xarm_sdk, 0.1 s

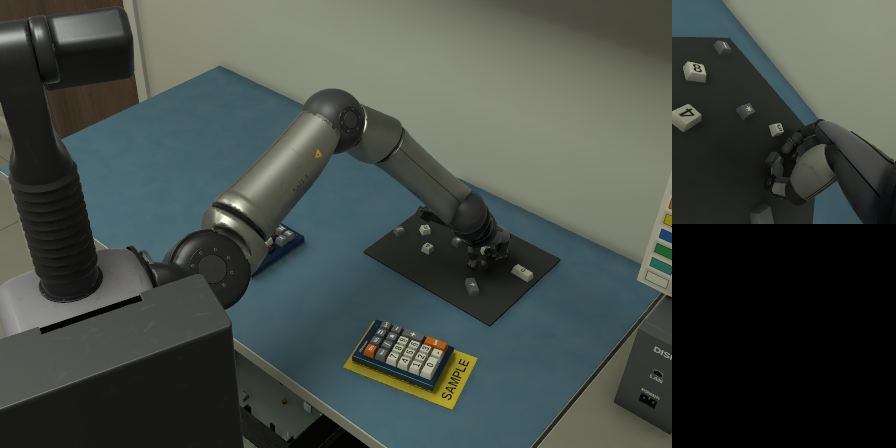R 162 -703 814, 0 0 -100, 26 -97 0, 8, tips 15 24 90, 15 54 91, 5 36 63, -8 34 55. Base. Camera -682 65 1787, 68 -38 -62, -48 -88 1
arm.set_servo_cartesian([161.8, -702.9, 814.1, -180.0, 0.0, 14.8])
arm.set_gripper_position(88)
arm.move_thumb(14.6, 24.4, 90.2)
arm.move_index(14.8, 54.3, 91.4)
arm.move_middle(5.2, 36.4, 62.8)
arm.move_ring(-8.5, 34.0, 55.1)
base.move(0.0, 0.0, 0.0)

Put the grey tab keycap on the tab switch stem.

arm.set_servo_cartesian([163.0, -702.7, 807.3, -179.8, 0.2, 14.9])
arm.set_gripper_position(86)
arm.move_thumb(14.6, 23.9, 89.9)
arm.move_index(15.0, 54.4, 91.4)
arm.move_middle(5.2, 36.4, 62.9)
arm.move_ring(-8.5, 33.4, 54.5)
